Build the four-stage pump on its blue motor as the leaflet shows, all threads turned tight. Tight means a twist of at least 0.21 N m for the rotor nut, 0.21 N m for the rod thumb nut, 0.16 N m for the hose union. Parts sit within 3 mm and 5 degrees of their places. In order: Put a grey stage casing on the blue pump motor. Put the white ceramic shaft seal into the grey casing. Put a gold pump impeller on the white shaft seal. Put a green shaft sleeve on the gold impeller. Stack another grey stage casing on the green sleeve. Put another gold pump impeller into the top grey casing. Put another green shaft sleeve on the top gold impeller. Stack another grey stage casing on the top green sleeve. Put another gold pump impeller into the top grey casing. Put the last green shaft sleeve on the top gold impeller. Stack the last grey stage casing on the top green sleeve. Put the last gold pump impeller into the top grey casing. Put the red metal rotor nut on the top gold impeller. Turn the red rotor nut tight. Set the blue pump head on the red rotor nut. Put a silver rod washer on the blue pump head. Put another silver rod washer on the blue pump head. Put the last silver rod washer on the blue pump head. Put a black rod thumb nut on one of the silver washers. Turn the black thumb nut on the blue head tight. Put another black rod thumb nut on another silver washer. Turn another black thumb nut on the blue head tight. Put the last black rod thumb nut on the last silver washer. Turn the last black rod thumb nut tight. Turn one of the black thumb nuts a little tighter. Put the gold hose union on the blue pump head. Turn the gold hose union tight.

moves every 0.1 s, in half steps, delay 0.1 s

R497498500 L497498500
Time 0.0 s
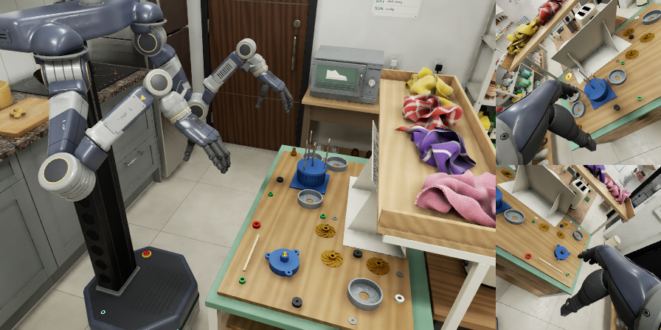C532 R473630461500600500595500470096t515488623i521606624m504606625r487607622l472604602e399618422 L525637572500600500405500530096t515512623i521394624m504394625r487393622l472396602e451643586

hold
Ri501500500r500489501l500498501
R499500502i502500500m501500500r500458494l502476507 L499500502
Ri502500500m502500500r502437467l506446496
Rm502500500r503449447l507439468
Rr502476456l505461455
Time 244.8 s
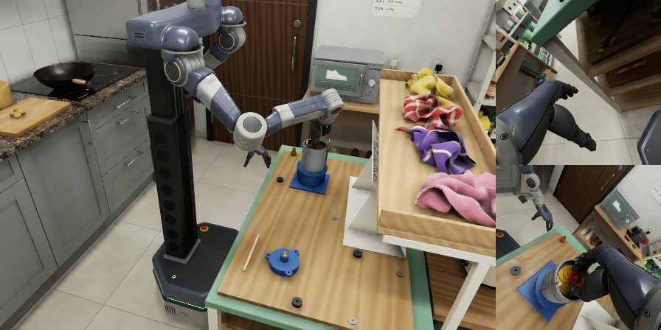C532 R566665555500600499522501598020t515528624i524564626m506564625r490540565l479539558e498625489 L515747644500600500400500501096t515512623i521394624m504394625r487393622l472396602e433643647

R497498500501596498500r500500497l501500497
R499498502501594498500t503517495r500500497
R499498502500594500500l500500498
R499498502500588500500r500500497l500500498
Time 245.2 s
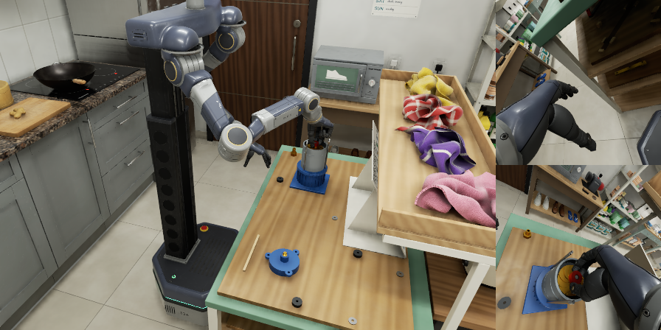C532 R566665555500600500581500559020t514529624i524564625m506564625r491540561l479539555e491631488 L515747644500600500400500501096t515512623i521394624m504394625r487393622l472396602e433643647

R499498502501572498500
R499496502500542500500t502510497i499495498m500495498r500500499
R500496500500496500500t500502500i500499500m500499500r500500501l500500501
R500498500500456500500t500499500i500501500m500501500e498480477
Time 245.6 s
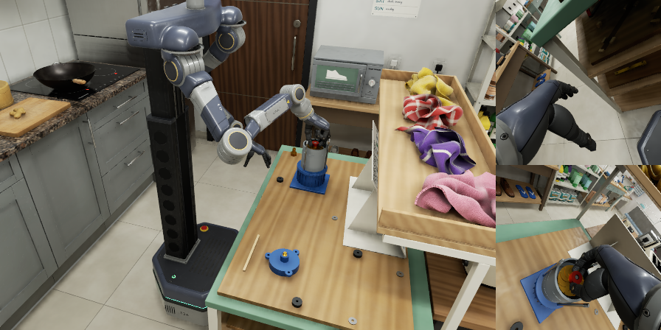C532 R566665555500600500598500521020t514529624i524563625m507564625r491540559l479539553e491634491 L515747644500600500400500501096t515512623i521394624m504394625r487393622l472396602e433643647

R497498500497426500500t500498500i500503500m500503500
R498500499497412500500t500498500i500504500m500504500r500500501
R500500497500408500500
R500500500502406501500t500499500m500501500r500500501l500500501
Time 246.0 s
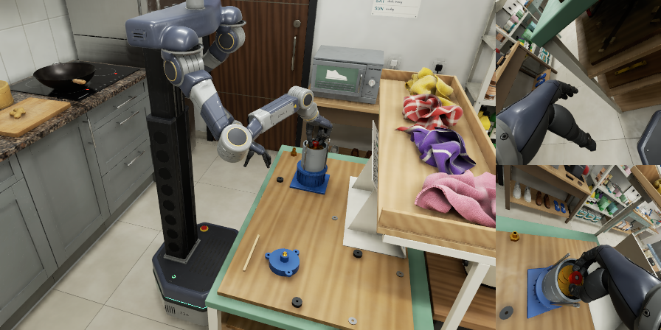C532 R566665555500600499571501570027t515526625i524567625m507568625r491540560l479539554e493627486 L515747644500600500400500501096t515512623i521394624m504394625r487393622l472396602e433643647

R499498502502402501500i500501500r500500502l500500502
R499498502500400500500t501506500i500497500m500497500r499500505l500500505
R497498500501416498500i500495500m500495500
R496498502503442500500t500506500m500495500
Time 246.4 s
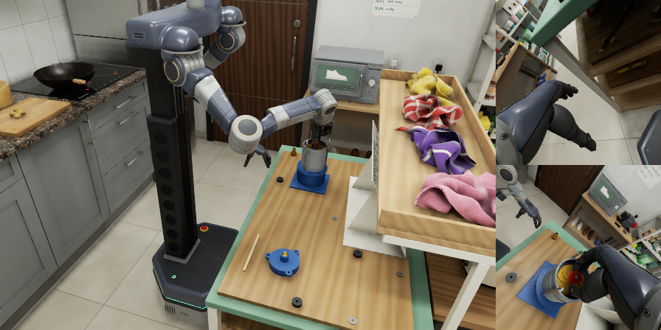C532 R567665555500600499507501600024t515527625i524566625m507567625r490540564l479539558e503622492 L515747644500600500400500501096t515512623i521394624m504394625r487393622l472396602e433643647

R497498500500486500500t500500499i500500499m500495500e512488507
R497498500500530500500t500506498i500498499m500499499
R497500497498566499500t501513497i499495499m500497499r500501498l500500498
R496500499500590500500t502519495i499492498m499495497r500500497l501500497e446528459
